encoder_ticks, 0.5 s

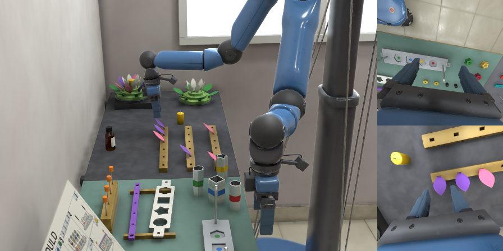R joints 4 21 69 0 -97 -5, 539 -252 916, -11 0 -99, -1 100 0, 49. L joints 70 28 80 0 -108 -70, 255 699 1029, 0 0 -100, 0 100 0, 94. Torso joints 831. Base. Camera 446 1746 1729, -2 -92 -40, -100 2 -1
2097,2292,2837,2044,943,1990,49,2845,2361,2961,2048,822,1251,94,831,0,0,2048

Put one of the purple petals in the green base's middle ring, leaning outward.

2097,2301,2741,2042,1035,1997,49,2845,2362,2960,2048,822,1251,94,831,0,0,2048
